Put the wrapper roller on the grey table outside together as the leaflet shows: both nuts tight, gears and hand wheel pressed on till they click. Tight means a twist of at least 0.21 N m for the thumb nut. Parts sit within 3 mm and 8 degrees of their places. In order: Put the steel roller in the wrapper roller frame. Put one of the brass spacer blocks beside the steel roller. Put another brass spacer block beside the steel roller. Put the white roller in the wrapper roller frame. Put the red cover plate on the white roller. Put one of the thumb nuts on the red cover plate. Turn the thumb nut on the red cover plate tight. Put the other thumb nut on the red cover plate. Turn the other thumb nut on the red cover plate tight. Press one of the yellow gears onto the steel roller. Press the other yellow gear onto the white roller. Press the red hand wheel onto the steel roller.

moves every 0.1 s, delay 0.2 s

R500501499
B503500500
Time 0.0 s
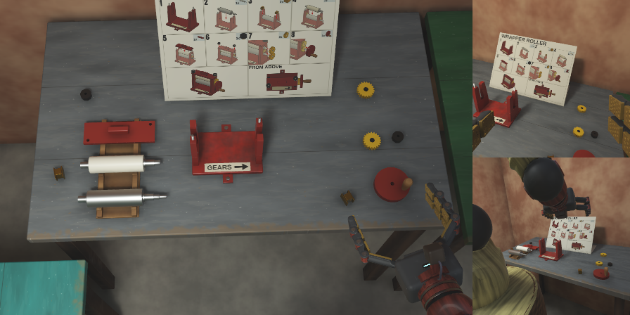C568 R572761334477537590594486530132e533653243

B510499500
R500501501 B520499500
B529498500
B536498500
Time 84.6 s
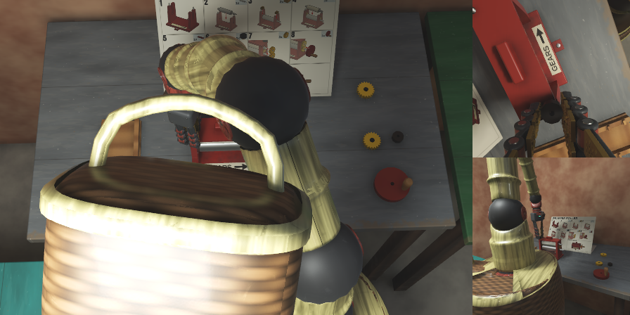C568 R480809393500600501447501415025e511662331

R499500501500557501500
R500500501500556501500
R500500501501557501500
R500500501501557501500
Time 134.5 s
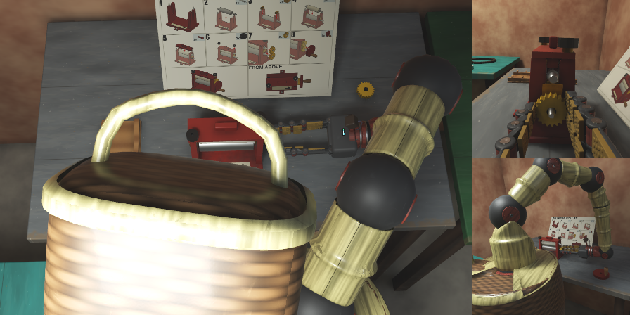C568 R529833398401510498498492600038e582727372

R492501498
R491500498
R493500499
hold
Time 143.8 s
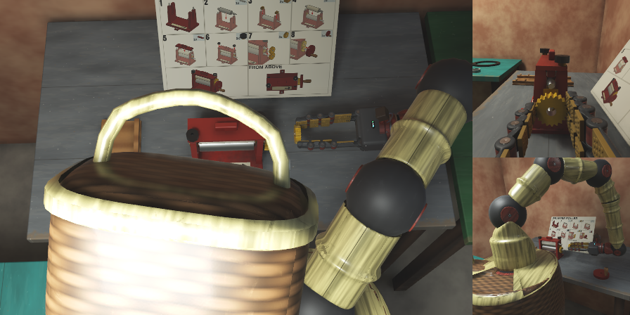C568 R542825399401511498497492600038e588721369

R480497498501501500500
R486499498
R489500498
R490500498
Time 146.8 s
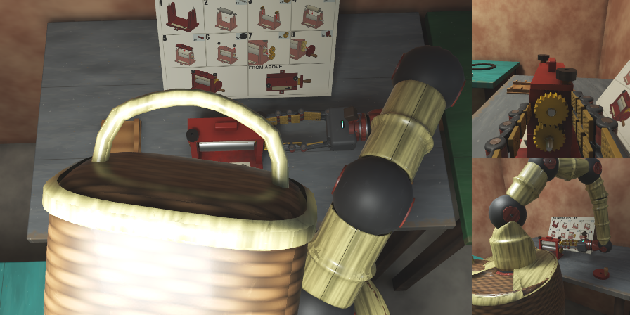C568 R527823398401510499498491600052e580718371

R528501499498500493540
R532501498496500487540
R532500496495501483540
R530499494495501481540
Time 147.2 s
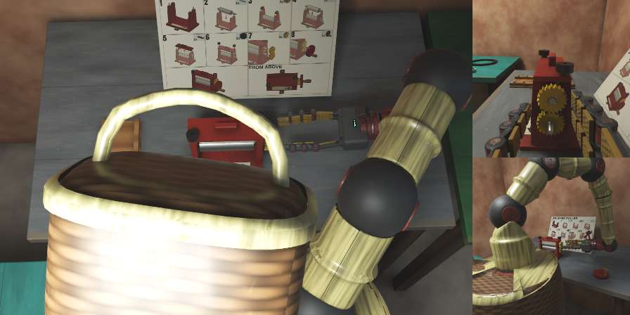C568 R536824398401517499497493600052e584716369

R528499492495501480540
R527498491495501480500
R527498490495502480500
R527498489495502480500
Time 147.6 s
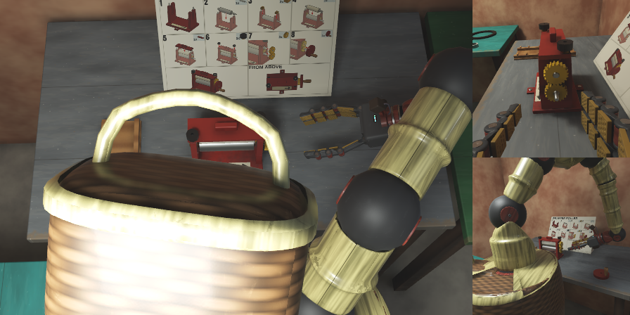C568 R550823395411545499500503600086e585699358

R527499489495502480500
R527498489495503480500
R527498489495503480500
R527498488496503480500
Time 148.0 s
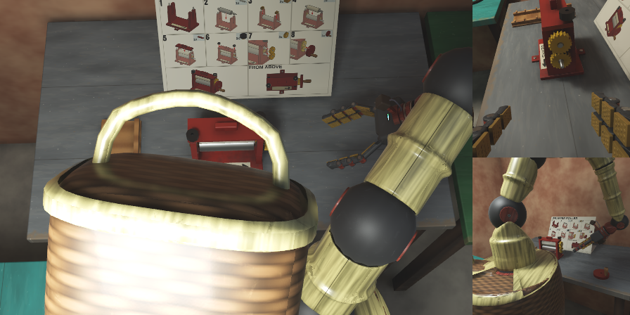C568 R562822391427568498507509599100e581686350

R526499488496503480500
R527499487496504480500
R527499487497504480500
R527500488497504480500
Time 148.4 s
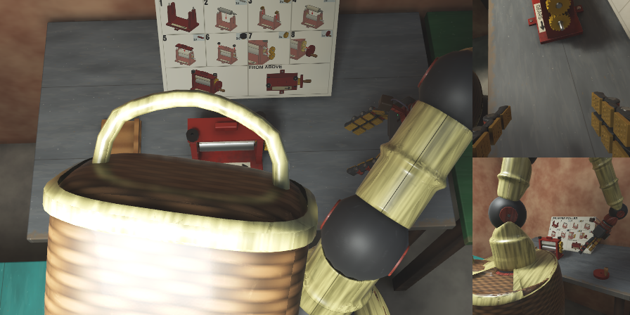C568 R574822386448585497516513598100e575676342

R527501488497504480500
R527501488498505480500
R527503487498505480500
R526505487498505479500
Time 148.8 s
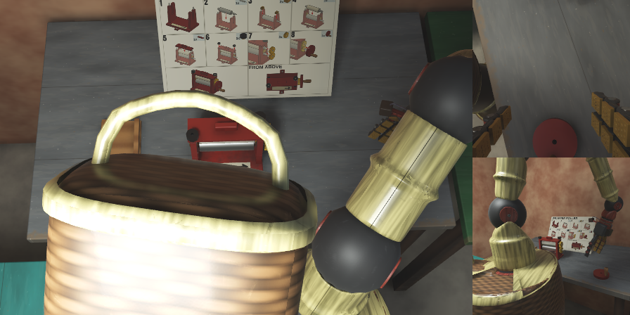C568 R586822381473596497527510596100e570670336

R524510489499505479500
R519514490499504481500
R511515493499503485500
R504513498500502490500
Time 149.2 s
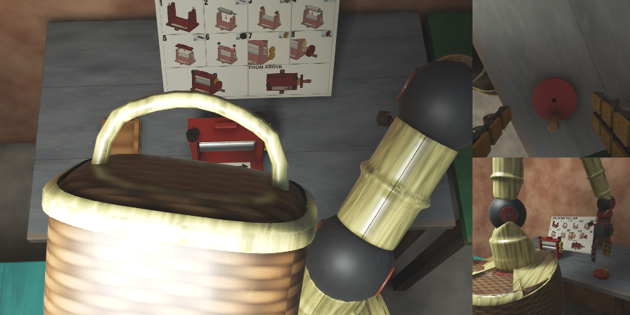C568 R596825376500600496536504593100e566668334

R500507500501501494500
hold
hold
hold
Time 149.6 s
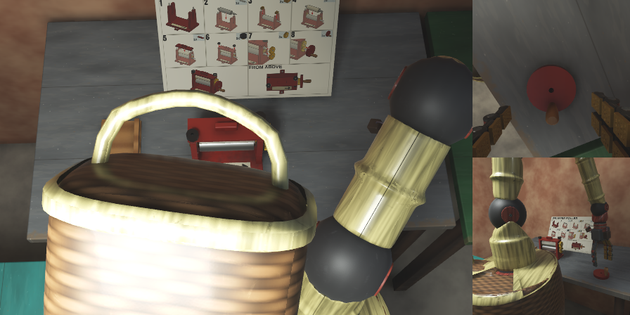C568 R598828376510599496538500592100e564669336

R499511499
R498521499
R497531499
R497534501
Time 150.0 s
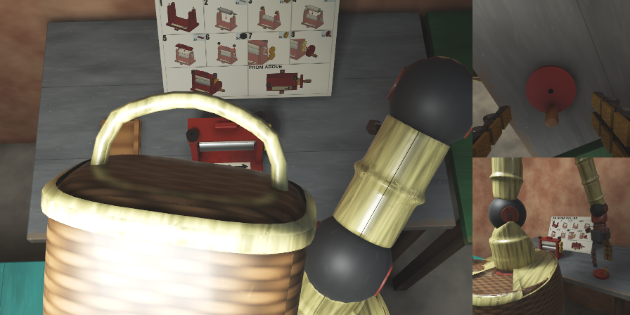C568 R597833376510599496538500592100e565672338

R498530499500500500500
R499521499500500500472
R500511499
R499505499
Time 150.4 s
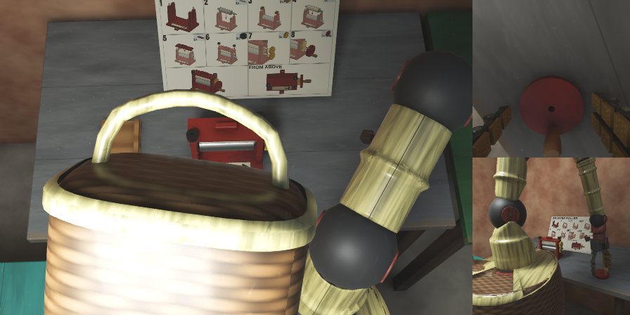C568 R597845377509599495538501592100e569680345

hold
hold
hold
hold
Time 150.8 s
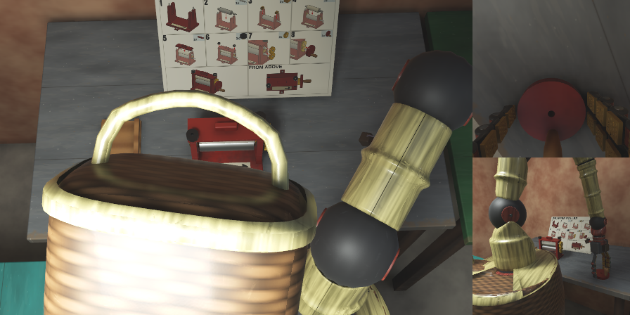C568 R597846377509599496538500592083e569681346

hold
hold
R499493499500500501500
R498485500499499504500
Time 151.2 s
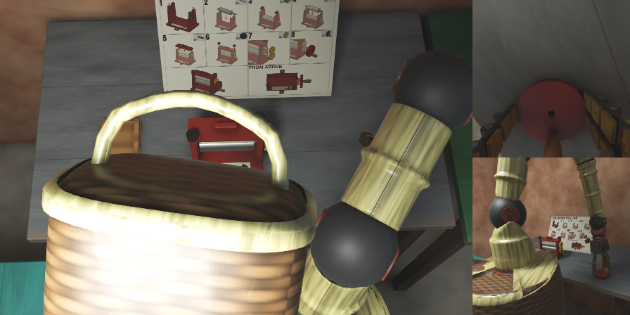C568 R597846377509599496538500592082e569681346

R490479504498497509500
R480479509497494514500
R472484513497493518500
R470490515498494520500
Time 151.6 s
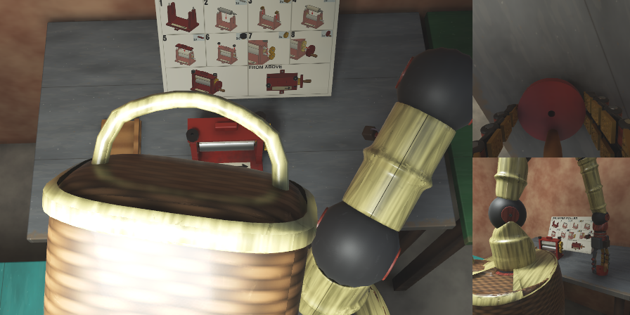C568 R592838378499600493533507594082e569676344

R470495514499495520500
R471496514501495520500
R472497513502496520500
R473498512502497520500
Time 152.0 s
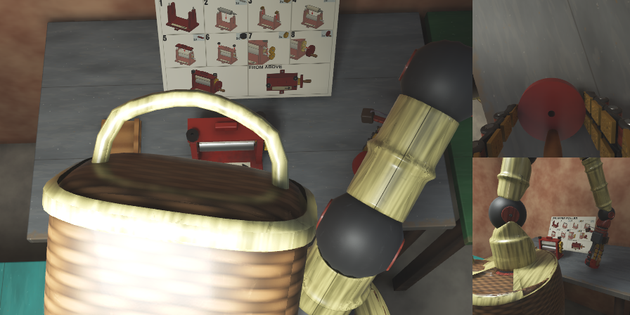C568 R580835385473596490521516596082e572679348

R475499511502497520500
R476500511503497521500
R476500510503498521500
R477500509503498520500
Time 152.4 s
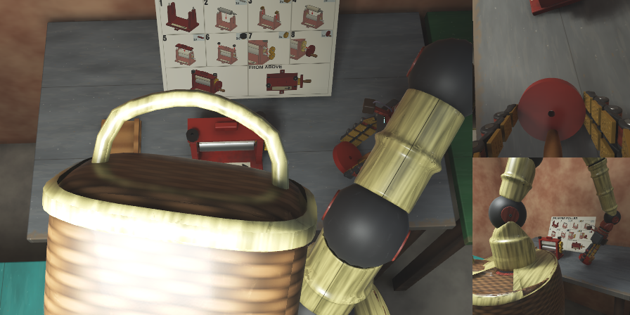C568 R570835390447584490511518598082e577686353

R478500508504498519500
R478500508504499520500
R478500507504500520500
R479500507504500520500
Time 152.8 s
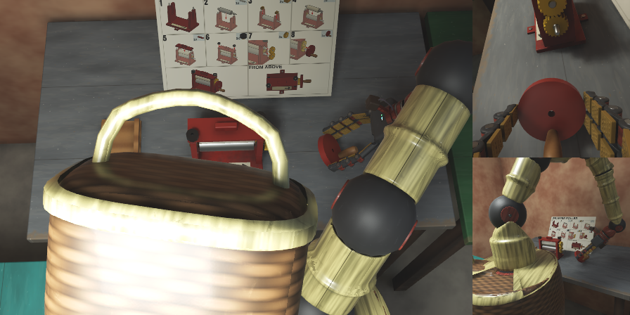C568 R560835394426567491503515599082e583697359

R480499506504500520500
R481499505504500520500
R481500504505500520500
R480500504505501519500
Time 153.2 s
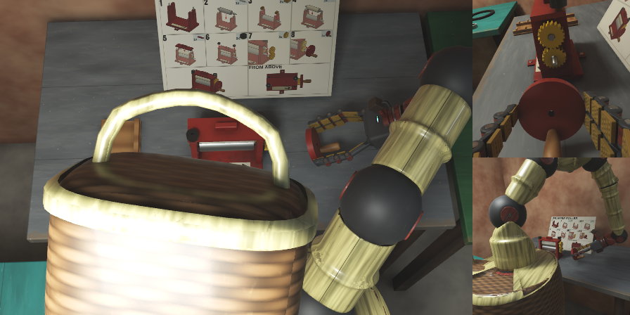C568 R552834397411544494498510600082e588710365

R481500503504501519500
R483499501504501518500
R487500500503501514500
R491499499502501509500
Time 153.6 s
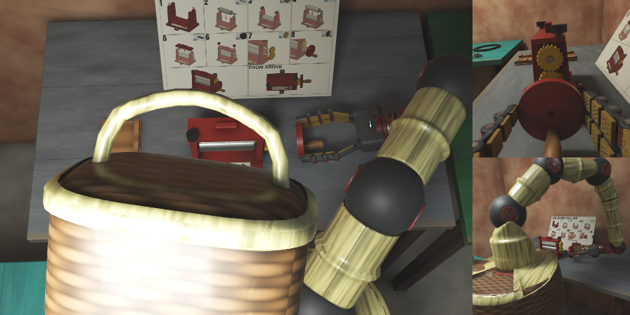C568 R544834399402519496496502600082e590724370

R495500498501501505500
hold
hold
hold
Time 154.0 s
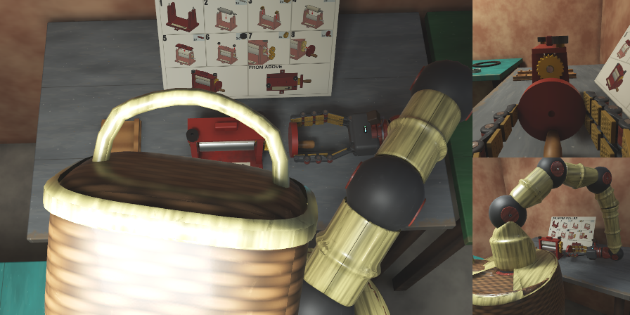C568 R542834399401510497497500600082e590729371

R490500498
R481499497499499499500
R480499497
R486499498
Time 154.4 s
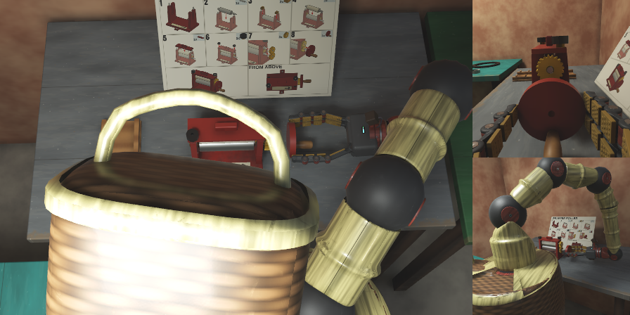C568 R539834399401510497497500600082e590729371

R490500499
R491500499
R493500499
hold
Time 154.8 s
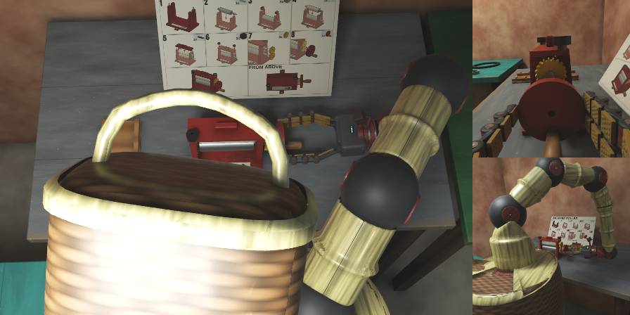C568 R533834398401511496496501600082e585727373

hold
hold
R495501498
R490501498
R489500499
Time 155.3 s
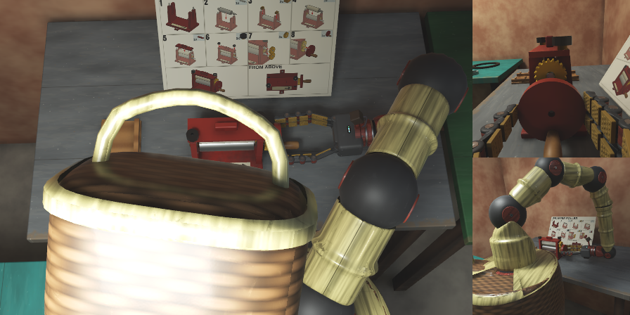C568 R532834398401511496497501600082e584727373

R492500499
hold
R497501499
R500501499
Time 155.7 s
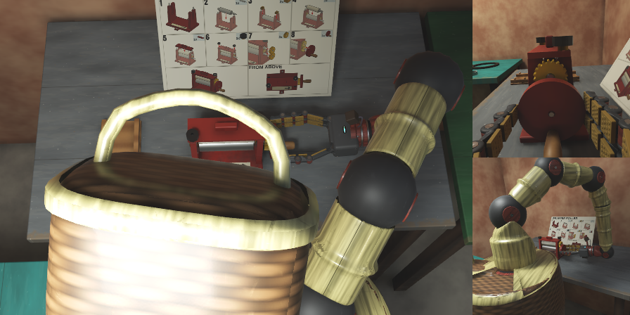C568 R530834398401511497497501600082e583727374

R504501499
R505501499
hold
hold
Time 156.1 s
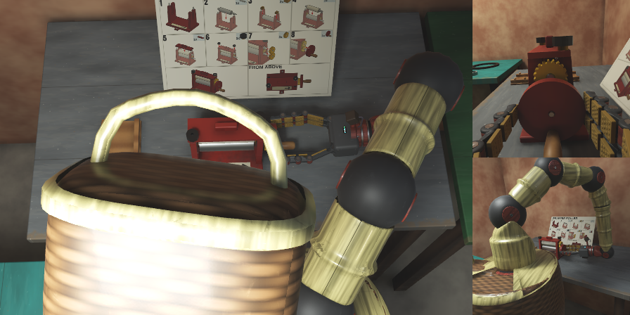C568 R530834398401511497497501600082e583727374

R500501499500500500515
R498501499
hold
R498501499
hold
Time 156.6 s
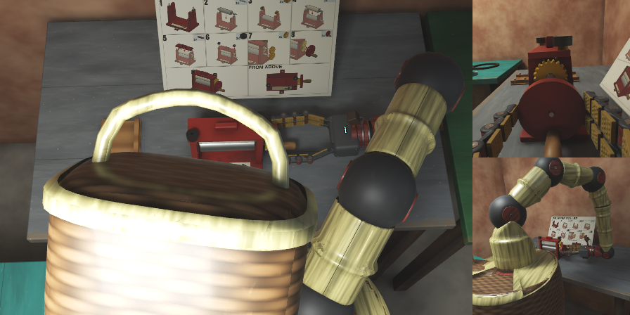C568 R530834398401511497497501600083e583727374

hold
hold
hold
R512500499500500500513
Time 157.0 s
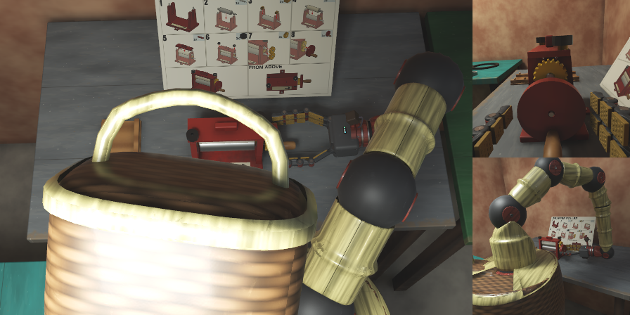C568 R530834398401511497497501600097e583727374

R526500500
R539498501500500499500
R543495501501499497500
R539487501501499492500
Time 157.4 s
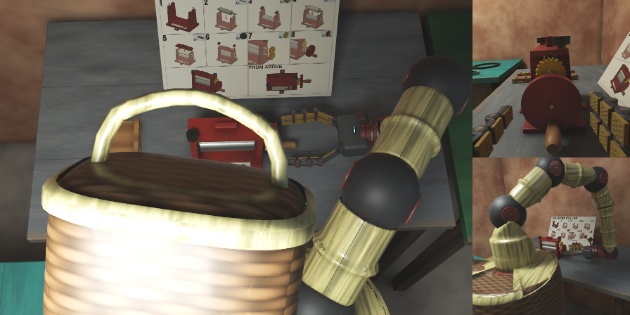C568 R540833399401511497497501600099e589728371

R531480500501500487500
R524473500501500483500
R521471499501499482500
R517474500500499484500
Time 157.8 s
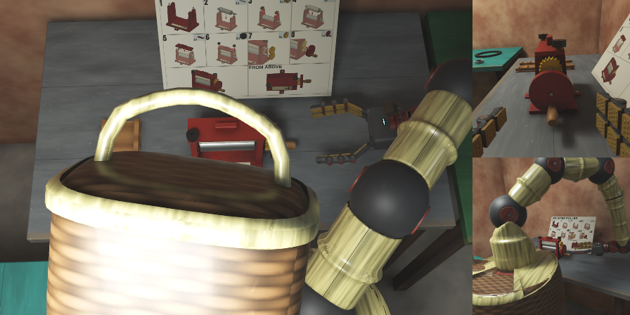C568 R554826399404527497497501600110e592714364

R513481500500499488500
R507490499500499493500
R502496499
hold
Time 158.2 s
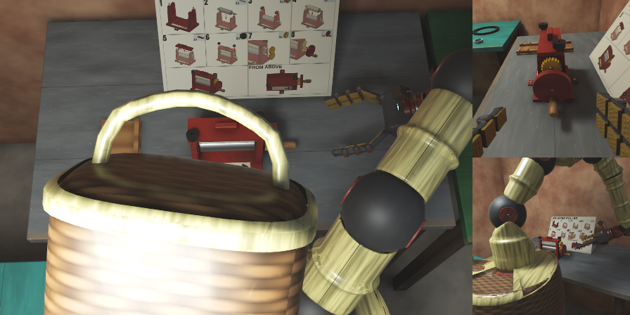C568 R560817399410544497497501600110e588698358

hold
hold
hold
hold
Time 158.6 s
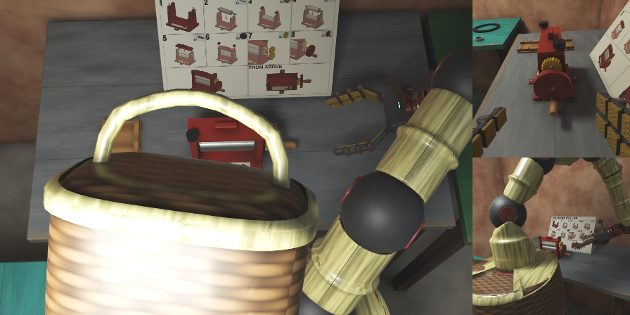C568 R560817399410544496497501600110e588698358

hold
hold
hold
hold
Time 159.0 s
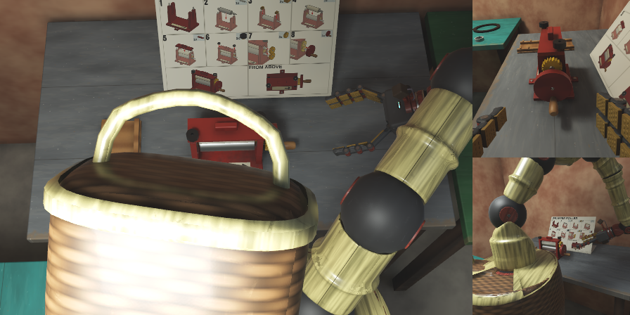C568 R560817399410544496497501600110e588698358

hold
hold
hold
hold
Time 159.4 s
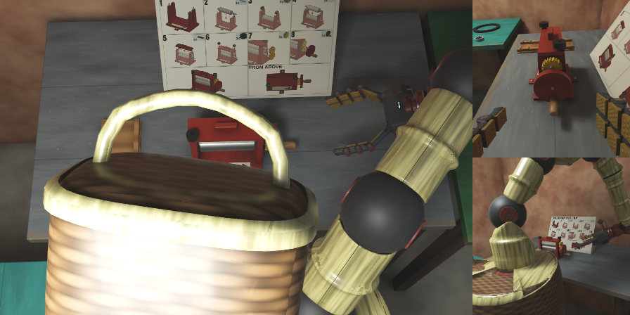C568 R560817399410544496497501600110e588698358

done
